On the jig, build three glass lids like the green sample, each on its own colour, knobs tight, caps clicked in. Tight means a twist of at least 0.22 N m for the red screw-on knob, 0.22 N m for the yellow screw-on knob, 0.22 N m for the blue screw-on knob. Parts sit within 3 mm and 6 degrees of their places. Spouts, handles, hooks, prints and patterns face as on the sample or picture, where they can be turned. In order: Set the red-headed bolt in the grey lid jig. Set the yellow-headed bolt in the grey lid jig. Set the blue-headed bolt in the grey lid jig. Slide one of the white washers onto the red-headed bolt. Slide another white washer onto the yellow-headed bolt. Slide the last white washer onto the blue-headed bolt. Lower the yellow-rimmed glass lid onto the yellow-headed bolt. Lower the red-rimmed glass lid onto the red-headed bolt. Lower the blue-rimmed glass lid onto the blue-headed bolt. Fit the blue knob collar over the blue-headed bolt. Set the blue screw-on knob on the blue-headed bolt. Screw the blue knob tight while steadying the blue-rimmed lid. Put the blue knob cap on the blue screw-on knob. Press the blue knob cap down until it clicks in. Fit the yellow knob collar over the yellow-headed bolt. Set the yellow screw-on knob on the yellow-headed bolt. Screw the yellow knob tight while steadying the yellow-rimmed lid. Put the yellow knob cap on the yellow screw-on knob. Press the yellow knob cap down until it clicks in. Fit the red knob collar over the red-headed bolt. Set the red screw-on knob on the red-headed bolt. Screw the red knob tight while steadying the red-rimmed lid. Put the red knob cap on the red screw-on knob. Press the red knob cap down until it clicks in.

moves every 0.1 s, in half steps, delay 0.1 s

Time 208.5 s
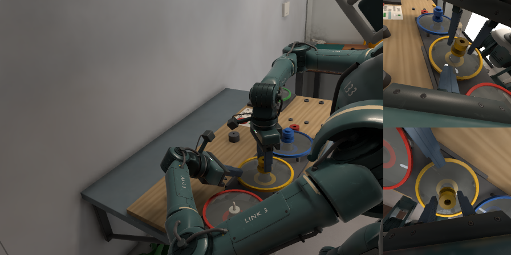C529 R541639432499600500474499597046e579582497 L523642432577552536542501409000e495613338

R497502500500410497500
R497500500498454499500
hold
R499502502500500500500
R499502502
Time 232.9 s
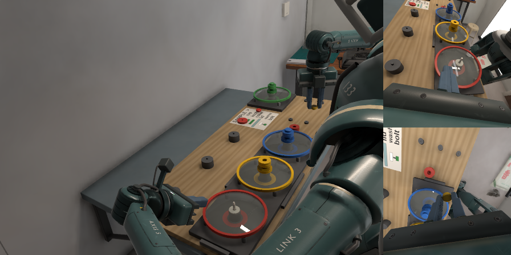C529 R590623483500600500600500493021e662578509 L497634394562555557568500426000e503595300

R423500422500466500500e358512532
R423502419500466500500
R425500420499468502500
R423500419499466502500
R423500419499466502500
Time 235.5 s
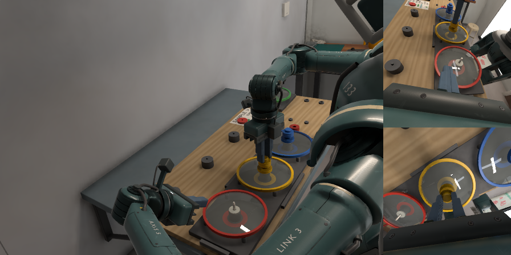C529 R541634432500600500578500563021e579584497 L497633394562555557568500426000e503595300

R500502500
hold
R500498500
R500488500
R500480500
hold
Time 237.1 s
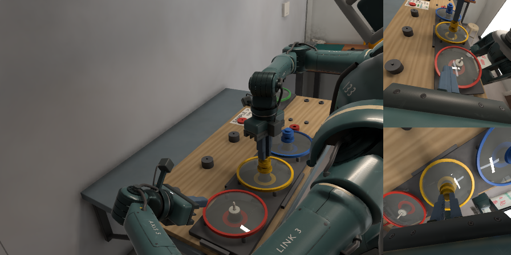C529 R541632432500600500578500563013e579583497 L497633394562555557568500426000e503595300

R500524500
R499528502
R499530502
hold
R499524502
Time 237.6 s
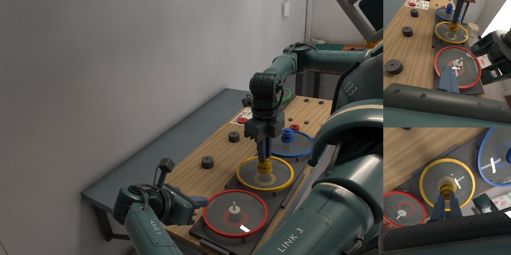C529 R541633432499600500578501563013e579583497 L497633394562555557568500426000e503595300

R502516501
R502506501
R500500500
R500496500500500500517
hold
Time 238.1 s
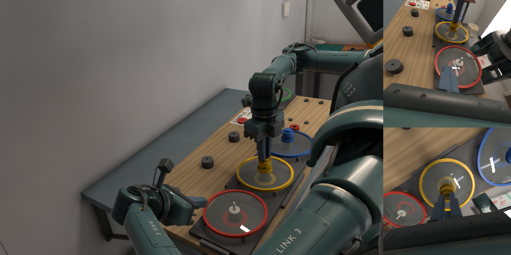C529 R541632432500600500578500563013e579583497 L497634394562555557568500426000e503596300

hold
hold
R499504502
R499514502
R500516500
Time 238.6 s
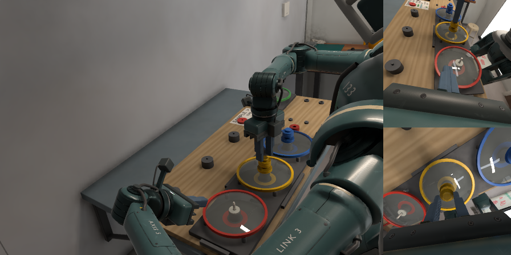C529 R541632432500600500578500563030e579583497 L497633394562555557568500426000e503595300

hold
hold
R500500500500500500471
hold
hold
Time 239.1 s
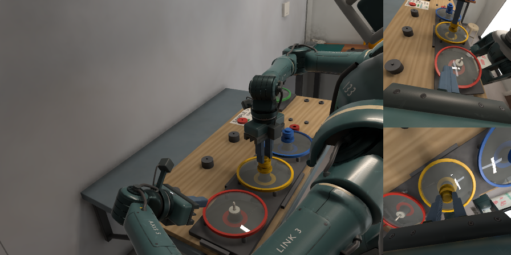C529 R541634432500600500578500563022e579584497 L497633394562555557568500426000e503595300

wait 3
R500496500
R500492500
R500490500
hold
hold
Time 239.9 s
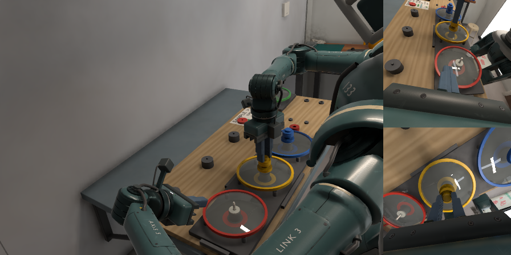C529 R541633432500600500578500562021e579584497 L497634394562555557568500426000e503595300

hold
R500502500
R500506500
R500508500
R500506500500500500515
hold
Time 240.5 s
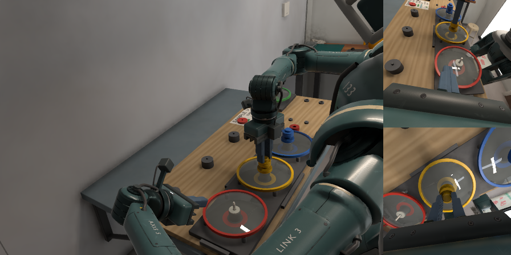C529 R541634432500600500578500563021e579584497 L497633394562555557568500426000e503595300

hold
hold
hold
hold
R500484503500500500520
R500468510
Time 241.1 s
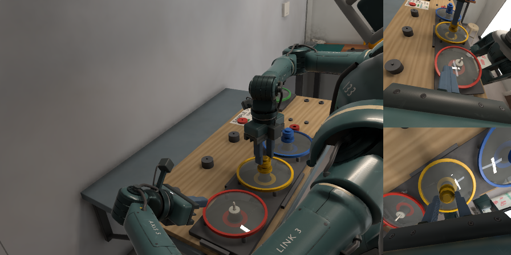C529 R541634432500600500578500563036e579584497 L497634394562555557568500426000e503595300

R499464539
R498472570
R495486595
R496500604
R497508606
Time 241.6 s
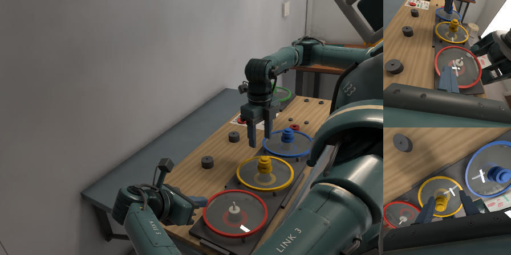C529 R540628448500600500578500562056e588581504 L497633394562555557568500426000e503595300

R497510606
R495512608500500500500
R495512608
R495512608
R495512605
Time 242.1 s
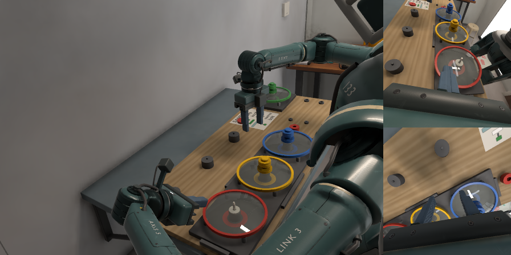C529 R539630476500600500578500563056e604582512 L497633394562555557568500426000e503595300

R495512605
R497512606
R495512608500500500500
R495512605
R495512605
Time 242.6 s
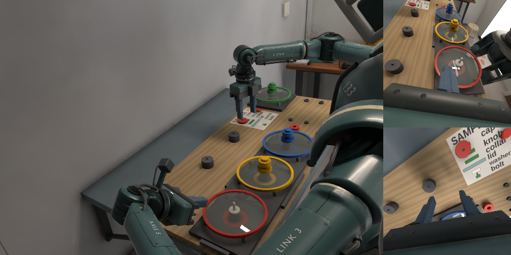C529 R538634504500600500578500563056e612583514 L497633394562555557568500426000e503595300

R496516601
R496526591
R496534576
R497532548
R497526520
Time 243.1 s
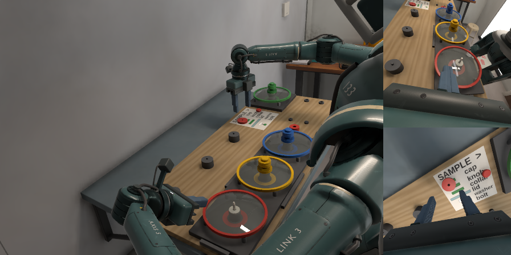C529 R537640528501600500578500563056e611584514 L497634394562555557568500426000e503595300

R499514504
hold
hold
hold
R500516500
R499532502499500502500
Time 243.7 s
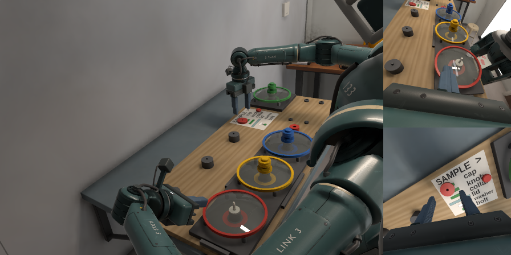C529 R537643529500600500578500563056e611585513 L497633394562555557568500426000e503595300

R499548502
R500550500
R500542500
R500524500
R500510500
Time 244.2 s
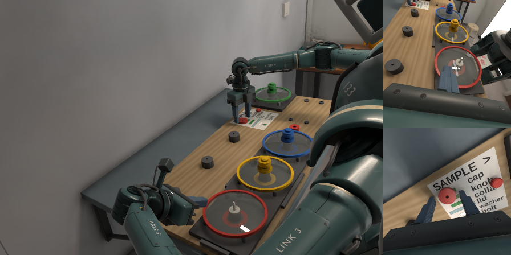C529 R537653530500600500578500563056e610590513 L497634394562555557568500426000e503595300

hold
hold
R500500500500500500460
R500500500500500500460
R500500500500500500460
R500500500500500500460
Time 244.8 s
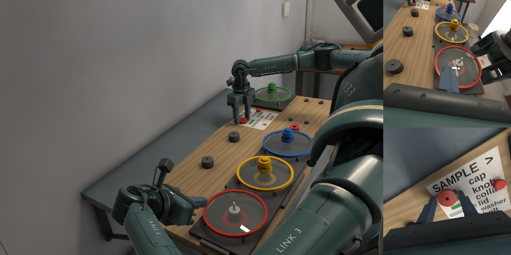C529 R537654530500600500578500563046e610590513 L497634394562555557568500426000e503595300

R500500500500500500490
R500500500500500500490
R500500500500500500490
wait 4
R500484500
R500464497
R499434494
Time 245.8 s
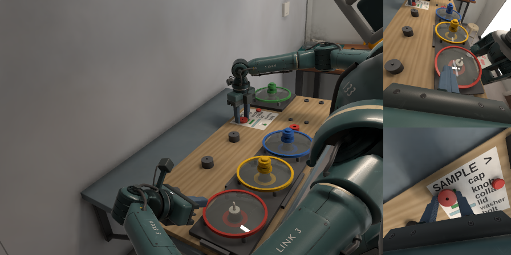C529 R537652530500600500578500563041e610590513 L497634394562555557568500426000e503595300

R499414487
R495406466
R491414441e493460502
R487438416
R483464401
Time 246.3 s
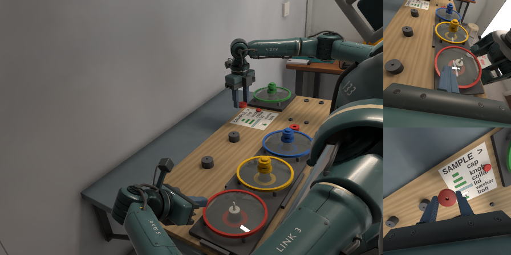C529 R535631520499600500578500563041e611582514 L497633394562555557568500426000e503595300

R482486393
R482496388
R481500387
R481502387
R481500387501500498500
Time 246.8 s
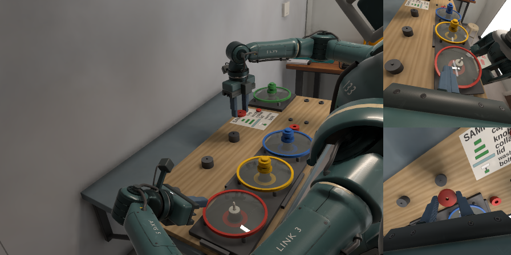C529 R531628492499600500578501562041e605580512 L497634394562555557568500426000e503595300

R481500387
R481500387
R481500390
R481500390
R480500389
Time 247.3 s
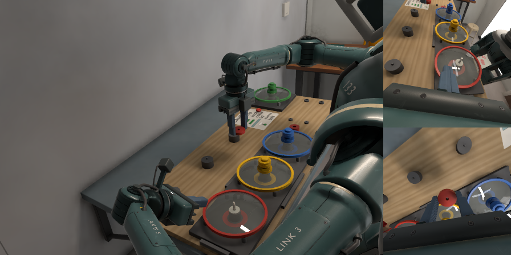C529 R526628462500600501578500562041e590581505 L497633394562555557568500426000e503595300

R481500387
R481500387
R481500387
R481500387
R482500388
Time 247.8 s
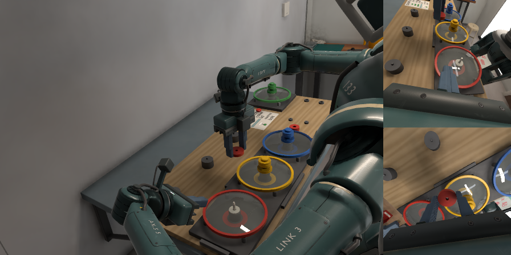C529 R521628433500600500578500563041e572581491 L497634394562555557568500426000e503595300

R481500390
R481502387
R481506390
R485512405
R488516425
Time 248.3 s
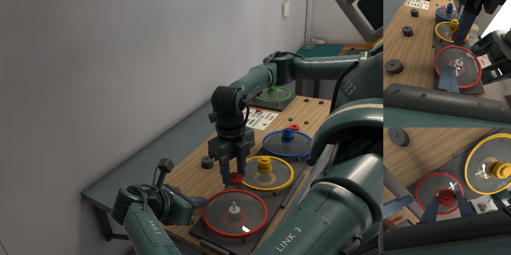C529 R517629404500600501578500563041e558580469 L497634394562555557568500426000e503595300

R493518455
R496518482
hold
hold
R500500500
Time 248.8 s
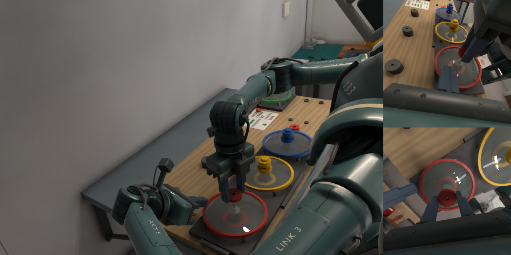C529 R515633395499600500578500563041e555582460 L497633394562555557568500426000e503595300

hold
R500502500
R500512500
R499526502
R499534502
R500536503
R499532502
